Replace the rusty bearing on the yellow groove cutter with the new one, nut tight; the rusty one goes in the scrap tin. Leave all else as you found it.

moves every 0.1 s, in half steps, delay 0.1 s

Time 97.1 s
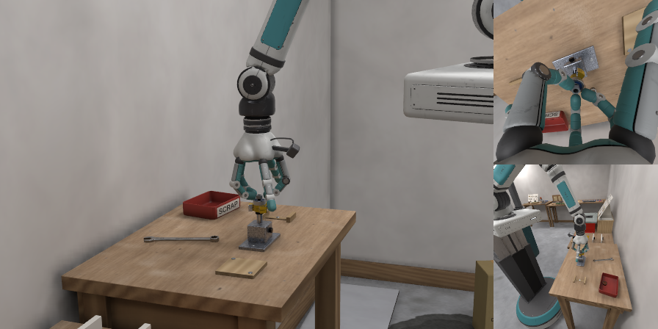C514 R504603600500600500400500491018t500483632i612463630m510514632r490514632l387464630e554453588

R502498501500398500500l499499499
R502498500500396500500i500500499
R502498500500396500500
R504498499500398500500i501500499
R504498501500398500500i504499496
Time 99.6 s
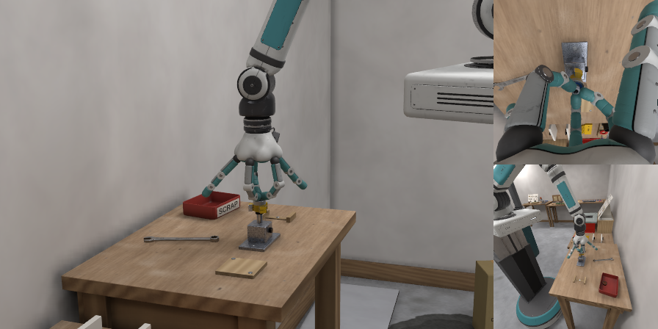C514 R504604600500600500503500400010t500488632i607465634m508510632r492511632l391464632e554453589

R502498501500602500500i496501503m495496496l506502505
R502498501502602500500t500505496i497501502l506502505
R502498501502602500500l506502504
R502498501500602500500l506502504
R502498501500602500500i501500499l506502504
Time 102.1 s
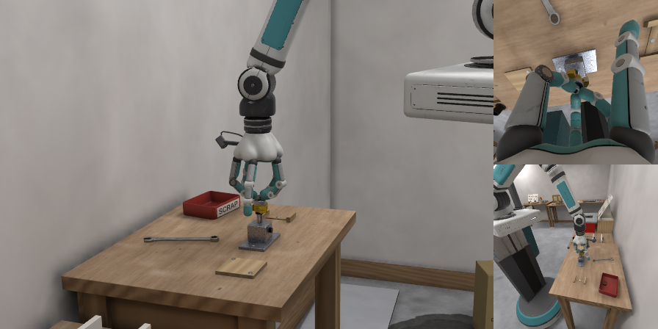C514 R504604600500600500600500501009t500488631i595469643m508510632r492511632l411471645e554453589

R502498500500500500500
hold
Rm495497496
R502500500500494500500t500502498i502499499m497498498r501498498
R502500500500488500500t500499500i501500500m500499500r500499500
R502498500500462500500m501500500r500501500
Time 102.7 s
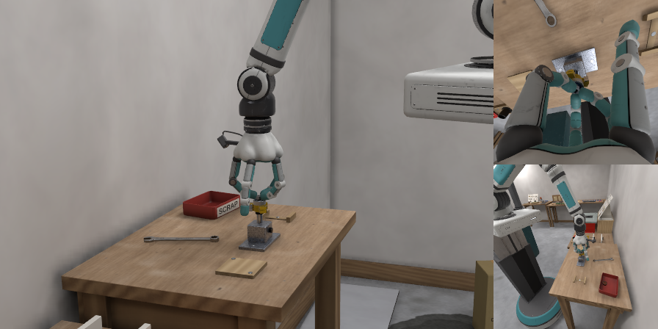C514 R504604600500600500600500500010t500488631i595469643m508510632r492511632l411471645e554453589

R502498500500424500500t500499500m501501500r500501500
R502500501500402500500t500499500r499501500
R502500501500398500500t500498500i503499498m501502500r499502500l497499499
R502498501498398500500t500496501i504498497m502503500r498503500l496499498
R504498499498398500500r499502500l496499498
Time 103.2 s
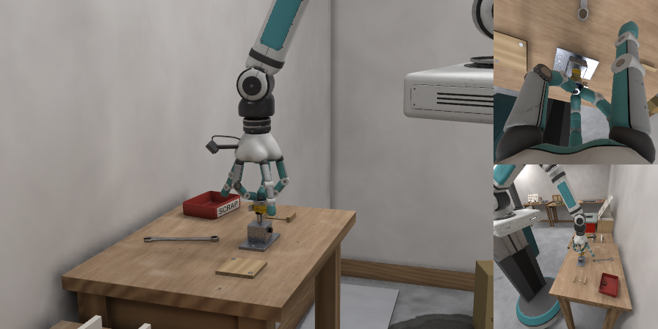C514 R504604600500600500571500570014t500486631i594470644m509512633r491513633l409471644e554453589

R504498501500396502500t500498500i507498496l494498497
R504498501500396502500i509497494l489496493
R502498500500398500500i513496490l488496492
R502498500500398500500t500500501i509497493l488496491
R502498500500396500500i511496491l491497493
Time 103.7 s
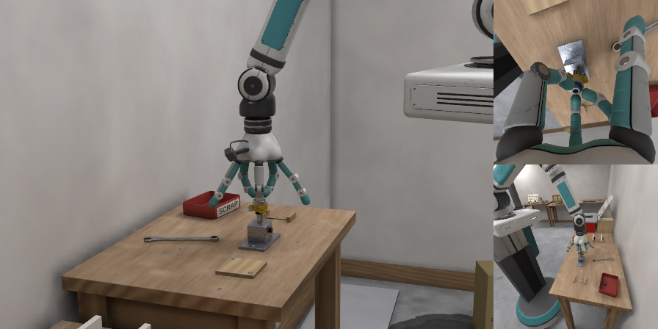C514 R504604600500600500480500598019t500483632i602467639m511514633r490514633l397467637e554453588

R502498501500396500500l494498495
R502498501500398500500i509497492l496499497
R502498501500398500500i504499496l497499498
R502498500500396500500i503499497
R504498499500396500500i504499496l498499499
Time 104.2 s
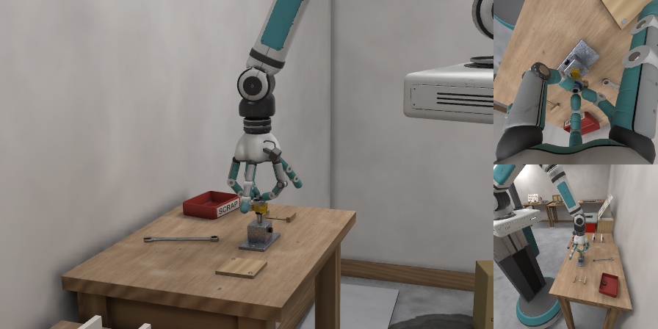C514 R504604600500600500411500546019t500483633i610464632m511514633r490514633l389464631e554453589

R504498499500398500500i504499496
R502498501500398500500
R502498501500398500500
R502498500500398500500i502499498
R504498499500396500500
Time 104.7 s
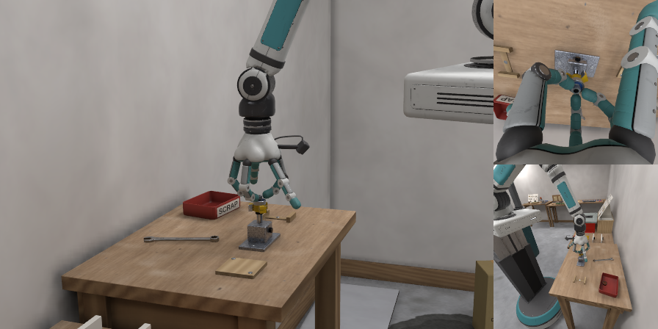C514 R504604600500600500418500443019t500483633i609465632m511514633r490514633l389464631e554453589

R504498499500396500500l498499498
R502496501500398500500i504499496
R502496501500398500500
R502498501500396500500l499500499
R502498500500396500500i503499498
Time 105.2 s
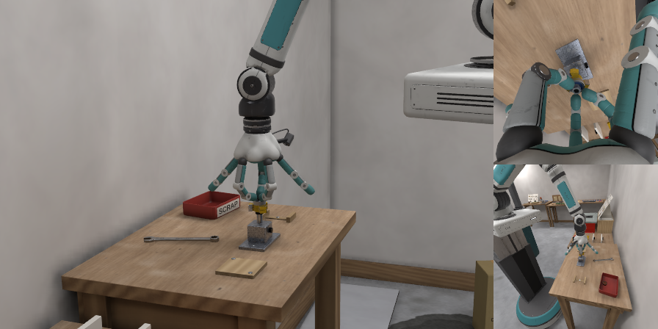C514 R504604600500600500503500400019t500483633i610464632m511514633r490514633l387463629e554453589

R504498499500398500500
R504498499498398500500i503499497
R502498501498398500500
R502498501500410500500
R504498501500448502500
